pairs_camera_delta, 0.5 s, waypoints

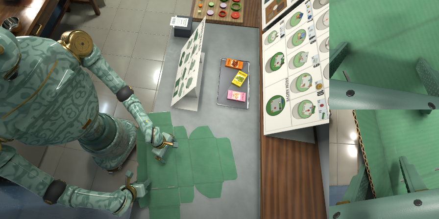R -102 352 878, 35 -2 94, 91 -21 -35, 48. L 28 222 941, 39 52 76, -50 81 -30, 110. Base. Camera 975, -4 -37 -93

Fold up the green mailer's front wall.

R: position x=-2 y=+0 z=+3 rotation rx=+0.0 ry=+4.4 rz=-1.9 grip=-24 | L: position x=+0 y=+0 z=+1 rotation rx=+0.1 ry=+0.0 rz=+0.0 grip=+1 | base forward=+0 left=+0 turn_left=+0.0
